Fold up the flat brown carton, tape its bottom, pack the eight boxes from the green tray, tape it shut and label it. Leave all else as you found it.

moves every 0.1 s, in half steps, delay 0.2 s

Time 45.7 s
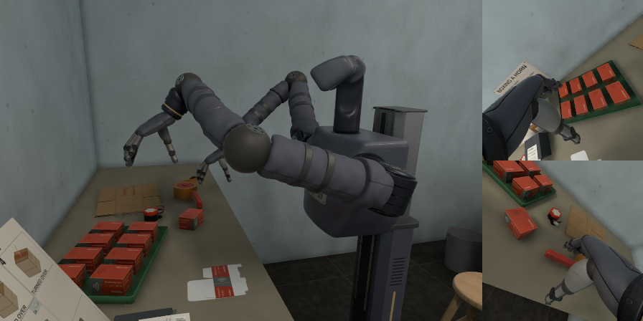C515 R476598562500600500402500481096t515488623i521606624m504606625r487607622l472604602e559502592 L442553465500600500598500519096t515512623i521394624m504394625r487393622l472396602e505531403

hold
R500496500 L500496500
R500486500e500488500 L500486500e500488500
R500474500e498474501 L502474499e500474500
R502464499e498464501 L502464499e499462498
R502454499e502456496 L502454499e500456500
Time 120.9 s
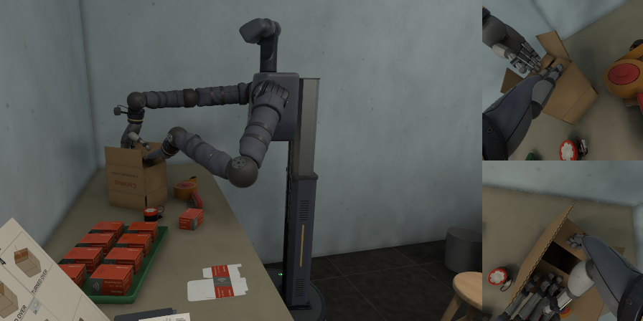C515 R397576570542589482419546536096t515475616i521618616m504616619r487620614l472614595e440521639 L424592557486598513570519432030t556396574i527356597m504346601r482355597l460376585e503566479

R496472500506500515500m500501500 L509470492m498499497
R487466505507500517500m500503499 L516462491m499501499
R482466508507500517500m500504498 L525462483500500500500m500499496
R482462513510500522500m500504498 L545468458504508502500
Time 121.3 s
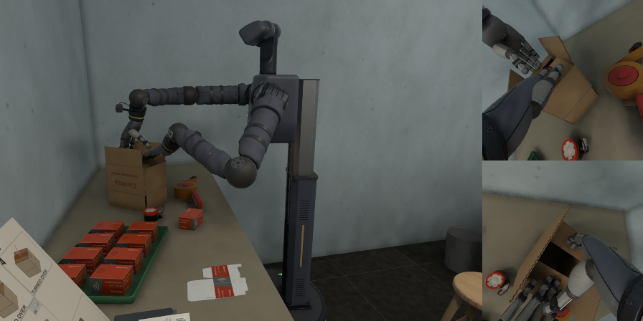C515 R395571570533593485415536537096t515475616i521618616m504616619r487619614l472614595e440517640 L426586555486598513571518432029t556396574i527356597m503347602r482356597l460376585e503564477

R488460512513500530500 L557476427507516505500m500497494
R502472511516500535500 L540494414511524507500m501500501
R512490509516500535500 L511512412515530510500m501502504
R510500508512500528500 L494516427512524509500e539472487
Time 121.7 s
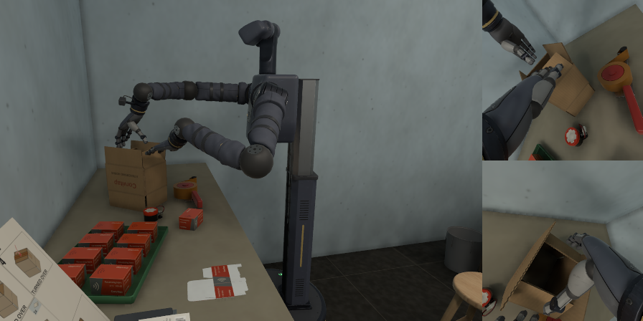C515 R392564573516598493410518540096t515475616i521618616m504619617r487619614l472614595e440512641 L435581545485597517564523427031t556396574i527356597m503344597r482356597l460376585e514555468

R501502506505500513500 L492508463505512504500m501501502e518498499
Le504506502
L499500503500500500500
R503500501500500500500
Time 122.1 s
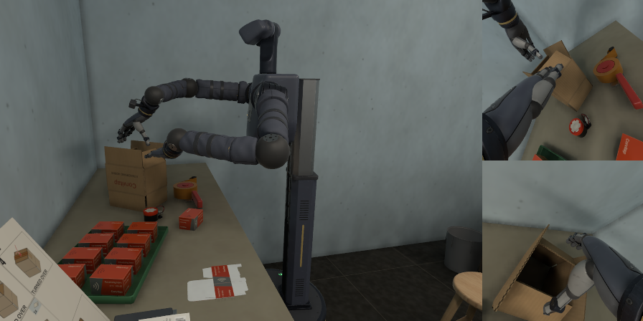C515 R393564575500600500408500540096t515475616i521618616m504620617r487619614l472614595e440510642 L435583533483595526552531420030t556396574i527356597m504346602r482356597l460376585e523546463

hold
hold
R503524501502498499500 L495506503501500502500
R505544501502496499500 L488510507504500502500
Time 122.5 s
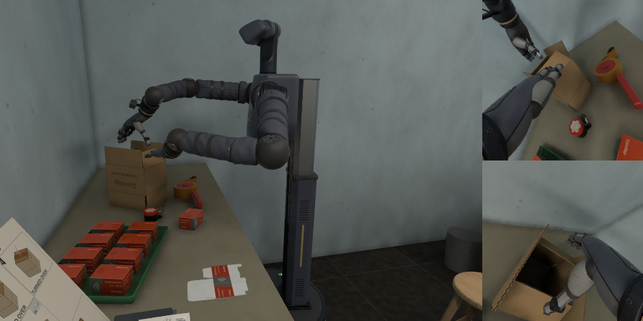C515 R393564575500600500408500540096t515475616i521618616m504620617r487619614l472614595e440510642 L435583533483595527552532420030t556396574i527356597m504347602r482356597l460376585e523547463

R505546501 L486512508
R503540501500498500500 L485512506503502501500
R502536499e501510497 L485510506
R500532500e498512497 L485508506
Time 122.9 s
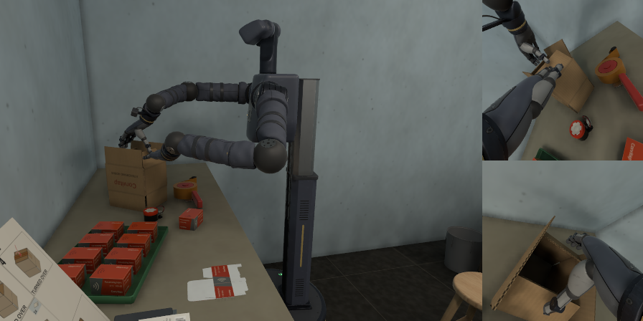C515 R394573575500600501408500538096t515475616i521618616m504620617r487619614l472614595e439515642 L432586534482594529551534421030t556396574i527356597m504347602r482356597l460376585e521551465

R500530500e500516496 L485510506
R501534502 L482512508
R501538502 L476528510
R500540500m500499501 L471538510
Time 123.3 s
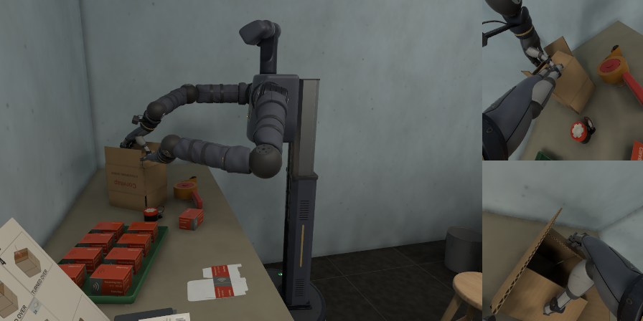C515 R394580575500600500408500538096t515475616i521619616m504620617r487619614l472614595e439517642 L429588536482594529551534421030t556396574i527356597m504347602r482356597l460376585e518555467

R500544500 L479538508r499499500
R500550500m500498502 L489530502500498500500
R501552502m500498502 L495518499r496501502
R501552502m500497502 Lr496501502
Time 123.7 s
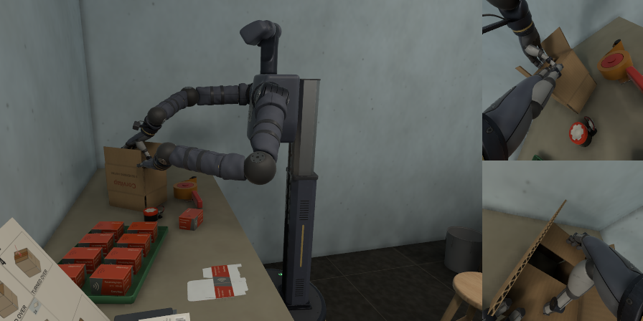C515 R394585575499600500408499538096t515474615i521619616m504621616r487619614l472614595e440521641 L425595538481594529550535421030t556396574i527356597m504347602r485353595l460376585e515561471

R500552500m500495503 Lr495501501
R500542500 Lr495503503
R500524500i500501500
Rt499498499m500501499r500501500 Lr496501500
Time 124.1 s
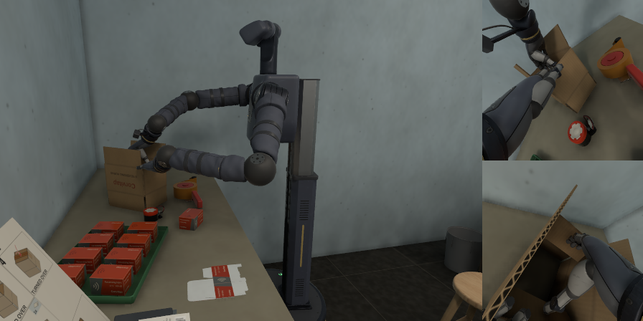C515 R394593575500600501408500538096t515476616i521618616m504617619r487619614l472614595e440525640 L425596538481594529550535421030t556396574i527356597m504347602r483355598l460376585e516561471

R503506501m500502499
Rt499497498m500502499 Lr497499498
Rr500501499l500502498 Lr497499497
Rt498496498m500501499 Lr497499497
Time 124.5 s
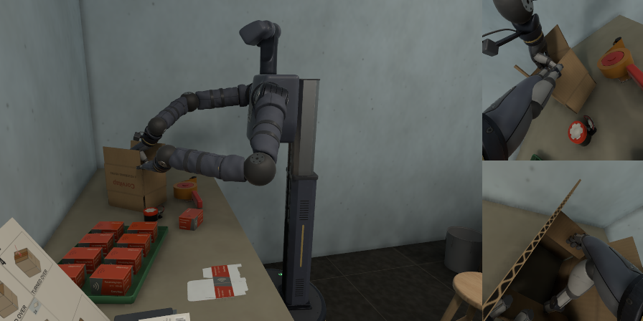C515 R394594575500600500408500538096t516477616i521618616m504618618r488619614l472614595e440526640 L425596538481594529550535421030t556396574i527356597m504347602r482357600l460376585e515561471

Rt498496498i501501499 Lr498498496
R500502500t498493496i501504497m499504497r500504497l499504497 Lr498498496
R500488500t498493495m499505497r500505497e499486503 Lr498498495
R500472500t498492495i500504497m499505497l499504497e498480504 Lr498497494
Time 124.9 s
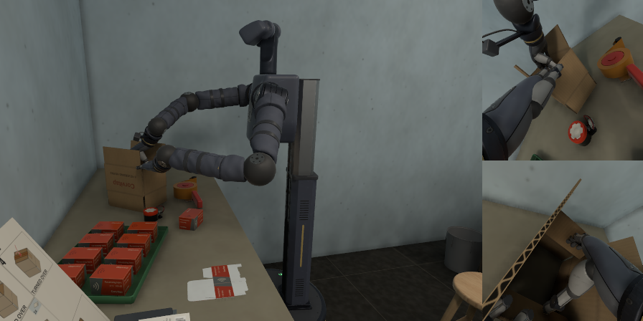C515 R394594575500600501408500538096t516475616i521619616m504619617r488620613l472615594e440526640 L425596538481594529550535421029t556396574i527356597m504347602r482357600l460376585e515561471

R500462500i500503498m500504498r500504498e498476508 Lr498497493
R501462502t500498499i500499501m500501500r500502499 Lr499499495
R501464502t501504502i499495503m500498501r500501500 Lm500499499r500499496
R500466500t501512506i499491504m500496502r500499501 Lr500499498
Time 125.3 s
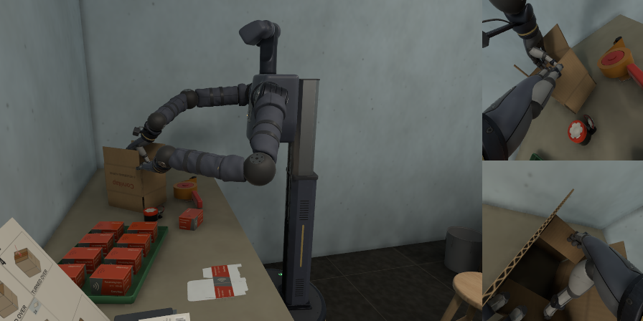C515 R394587575500600501408500538096t514471613i521623613m504622615r488624611l472617592e440521641 L425596538481594529551535421030t556396574i527356597m504346602r480354593l460376585e516561471

R499466498t501512506i499493503 Lm500501500r501499500
R500468500t500496498i500504498m500502499 Lm500499499r501501504
R500478500r500499500 Lm500501500r501502505
Lm500502502r501502504
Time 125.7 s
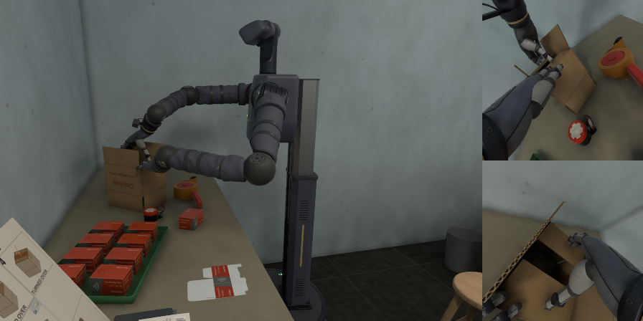C515 R394580575500600501408500538096t515482619i520615617m504618617r488623612l472617592e439518642 L424596538481594529551535421030t556396574i527356597m505345600r481353592l460376585e516561471

Lr501502504
Lr501501502
Lm500502503r500499500
Lr500500501
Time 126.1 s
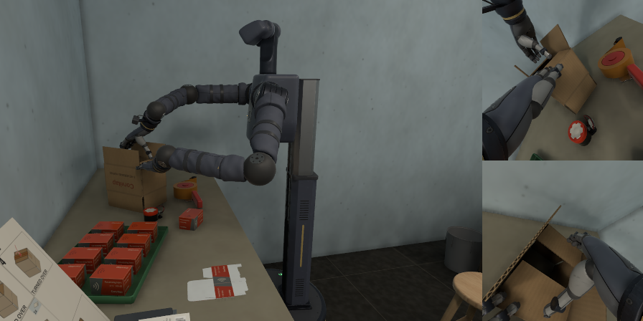C515 R394578575500600501408500538096t514473614i521621614m504622615r488622612l472617592e439517642 L424596538481594529551535421030t556396574i527356597m505346600r482355597l460376585e516561471

R501500502
Lr500501501
Lm499502502r500500499
R498500501
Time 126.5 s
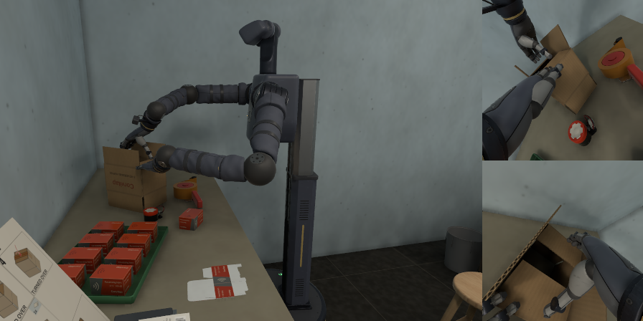C515 R394578575500600501408500538096t514472614i521621614m504622615r488622612l472617592e439517642 L425596538481594529551535421030t556396574i527356597m505346601r482355597l460376585e516561471

Lm499502503r500501500
Lm500503503
R500488500 L507488496m500503503
R500468500 L516468488m500503503r500500501
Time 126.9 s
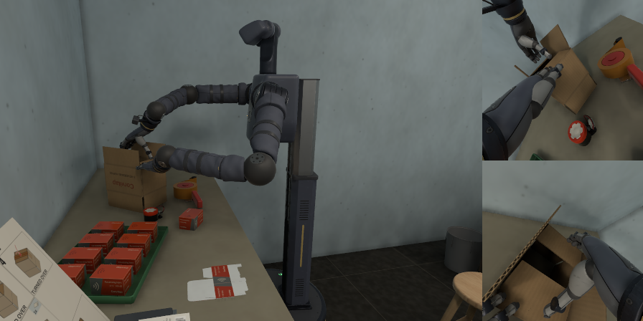C515 R394578575500600501408500538096t514472614i521621614m504622615r488622612l472617592e439517642 L425596538481594529551535421030t556396574i527356597m504346601r482355597l460376585e516561471

R502448499498500501500e500468504 L527450470496504498500m500501501
R502438499e501460506 L533442446490508494500m500499499
R505436504499496498500 L521444425487510494500
R508438514501492497500 L493450416488512491500
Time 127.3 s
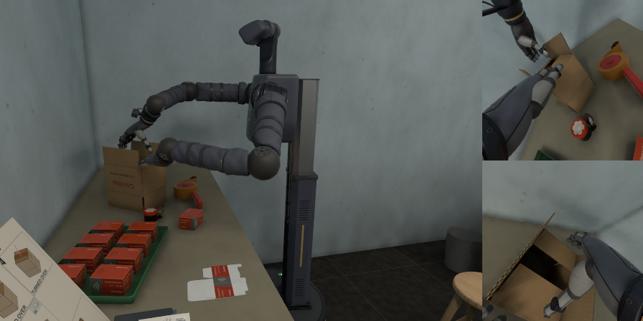C515 R394570575500600500408500538096t514472614i521621614m504622615r488622612l472617592e439514643 L429588533483595528550532419029t556396574i527356597m504348604r482355597l460376585e518556468

R515452530501482497500 L460458428488514491500m500499499
R528478551500470496500 L435464457489514493500
R539494567500460496500 L421470488488510495500
R545500573500456496500e514496610 L418476513488508495500
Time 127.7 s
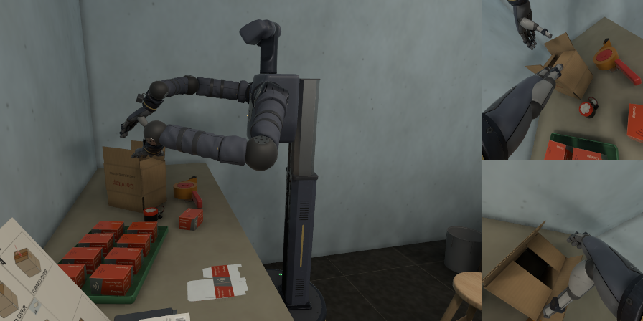C515 R398558581502600500403502525096t514472614i521621614m504622615r488622612l472617592e439506654 L424577515491598519542521412029t556396574i527356597m504347602r482355598l460376585e510549466

R547500572499456498500e522496610 L418478527488508495500
R547500568499458498500e530504610 L419478529489508497500
R547500568498458501500e539508610 L418480527492508498500
R547502568498456504500e547508604 L418480527492508498500
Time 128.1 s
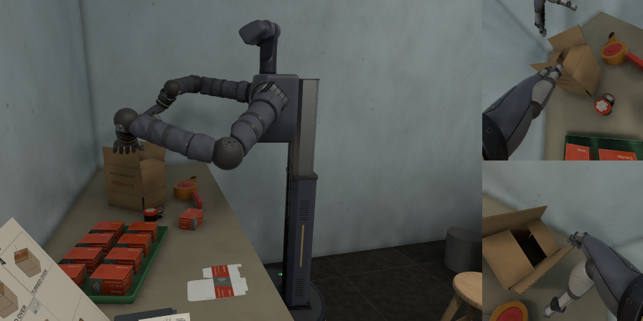C515 R408558597502600500400503492096t514472614i521621614m504622615r488622612l472617592e444506679 L406572519496599512537512408030t556396574i527356597m504347602r482355598l460376585e487550476

R546502570499456505500 L419480529489506497500
R546500570497458506500 L419480529489506497500
R536500553497468506500 L439484522493506500500
R517500525 L471492510
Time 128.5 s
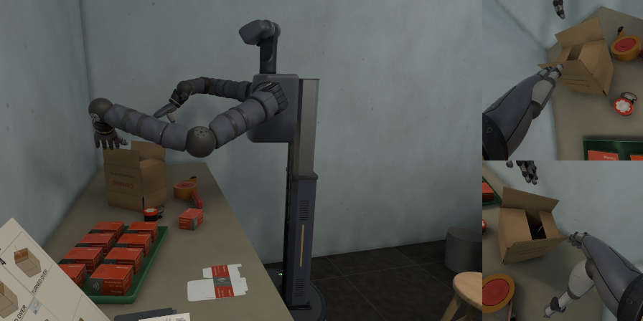C515 R418558612498600499409497459096t514472614i521621614m504622615r488622612l472617592e457508703 L388568525500600505532505405030t556396574i527356597m504347602r482355598l460376585e467542491

L495500499
R500500493501500497500
hold
hold
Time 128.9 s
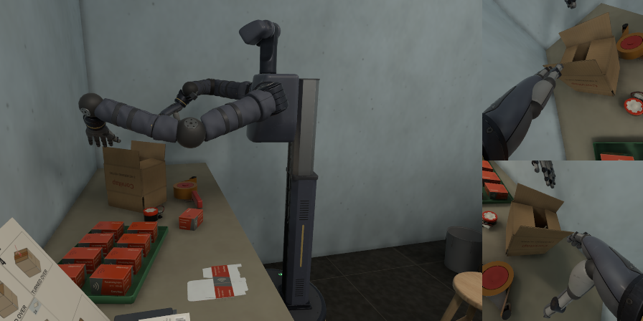C515 R420558615496600498412496454096t514472614i521621614m504622615r488622612l472617592e460509707 L384567526499600504530504405030t556396574i527356597m504347602r482355598l460376585e464539494

Rt505503502i501501499
Rt534523507i502507496m500506500r499502500
Rt558554499i504514491m500516497r498508497l498502498
Rt558581480i504517487m501522493r497513494l494502498
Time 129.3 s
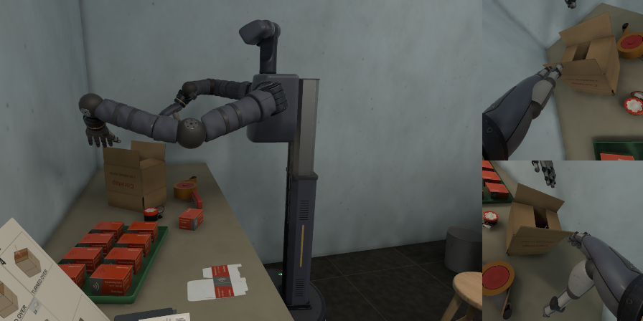C515 R420558615497600498411496454096t526478618i522624613m504623615r487623612l472617592e460509707 L384567526499600504531504405030t556396574i527356597m504347602r482355598l460376585e464540494

Rt525593461i504512489m501523488r496518488l491503496
Rt485580458i502508492r497512491l491505494
Rt472547477
Rt478519492m500502498r499503497
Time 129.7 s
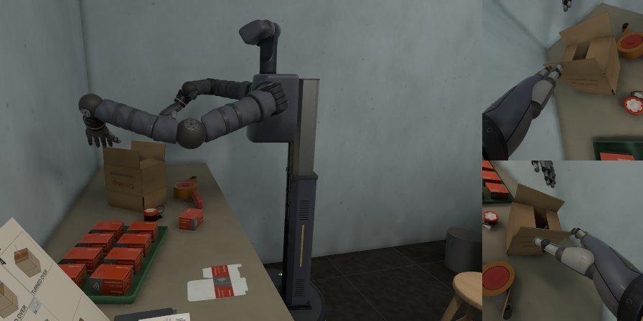C515 R420558615497600498411497454048t579583583i526641599m504651604r483642601l463619591e460509707 L384567526499600504531504405030t556396574i527356597m504347602r482355598l460376585e464540494

Rt492506498l499502497
R503522501t495503499l499500499 L498504501500502500500
R505564501500504500500t497501500 L494510506498504501500
R505588497500506500500l499502497e490540492 L492516510498504501500e495498507
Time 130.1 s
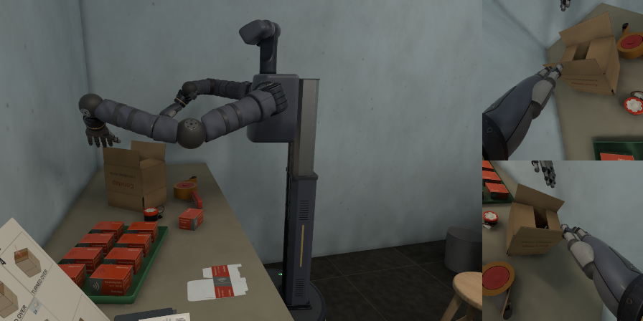C515 R420559615497600498411496454030t558603574i527643597m504653602r482644598l461621587e460509707 L384567526499600504530504405030t556396574i527356597m504347602r482355598l460376585e464540494

R501586490t499500500e486540485 L493518509500504500500e493500509
R495572480500502500500e481538476 L497518506
R491558473e478532471 L499520505
R486542469 L501520506
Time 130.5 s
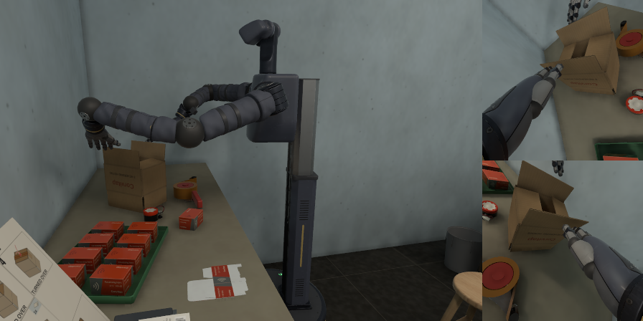C515 R420578613497600498410497456030t555604574i527643597m504653602r482645598l460620588e457519704 L382571528499600503527504404030t556396574i527356597m504347602r482355598l460376585e463540496

R485526467 L504518507
R489514474 L509510516
L515498530
L519494540
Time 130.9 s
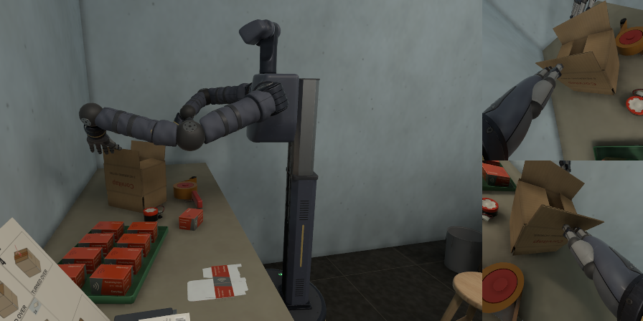C515 R418585606498600499410497457029t555604574i526643597m504653602r482645598l460621588e453523697 L383575530499600503527504404030t556396574i527356597m504347602r482355598l460376585e463542496

L520500546
Ri502502498 L520510546i502500499
L519522544499502498500i504500499
Ri504504496 L517532541
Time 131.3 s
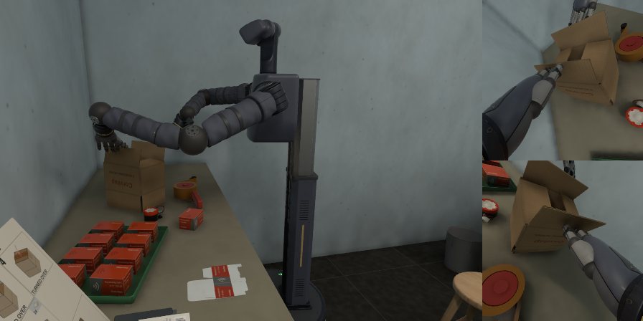C515 R418585606497600498410497457028t555604574i524641599m504653602r482645598l460621588e453524697 L387574538498600504528504404029t556396574i523357597m504347602r482355598l460376585e465545496

Ri505504496 L517540537
R500494504i505503497 L512542528i506499499
R507482517i505505493l500502497 L508544518i506499499
R512470525 L505548509i506499500m501501501
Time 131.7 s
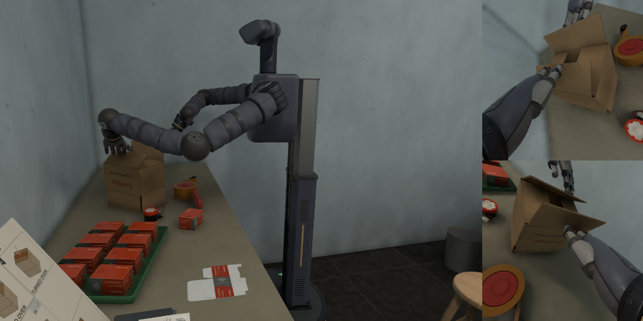C515 R418585607497600498410497457029t555604574i526642599m504653602r482645598l460621588e453523698 L390581546499600504528505404030t556396574i525356596m503346601r482355598l460376585e468551497

R512464528i503503496 L505550504
R509470523i499502497 L502542503i502502503m501504505
Ri498501498 Li501501501
Ri498499501 Li499501502
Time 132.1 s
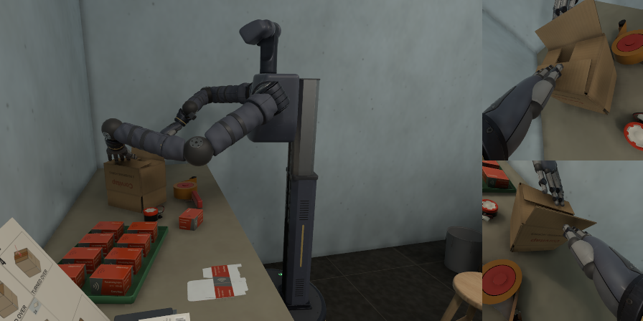C515 R420578612497600498410496457031t555604574i529646595m504653602r482645598l461621588e457520703 L391589547498600506528506404032t556396574i530355595m504342597r482354596l460376585e469555498

Ri499498502 Li498501501m501506507
R497500499i499498502 Lm501506508r500502502
R494492490500502500500 Li497502502m500507508r500502503
R487478473500504500500 Li497501501m500508509r500502503
